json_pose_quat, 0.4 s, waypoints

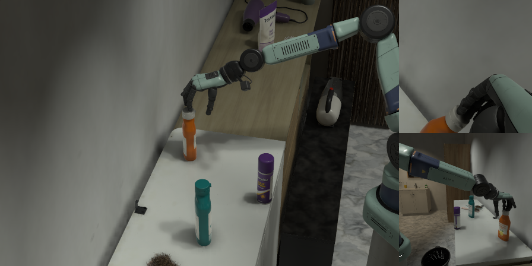R 524 444 195, 16 37 -92, 35 84 40, 47, tips 15 -5 125, 21 56 125, 4 58 125, -12 58 121, -33 81 112. Camera -974 1284 1389, 69 -40 -60, -51 -86 -2
{"arm": {"position": [0.524, 0.444, 0.195], "rotation": [0.042, 0.193, 0.959, 0.202], "gripper": 0.047, "thumb": [0.015, -0.005, 0.125], "index": [0.021, 0.056, 0.125], "middle": [0.004, 0.058, 0.125], "ring": [-0.012, 0.058, 0.121], "little": [-0.033, 0.081, 0.112]}}

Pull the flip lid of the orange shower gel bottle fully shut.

{"arm": {"position": [0.524, 0.445, 0.205], "rotation": [0.037, 0.193, 0.961, 0.195], "gripper": 0.044, "index": [0.020, 0.054, 0.126], "middle": [0.005, 0.053, 0.125], "little": [-0.034, 0.082, 0.111]}}
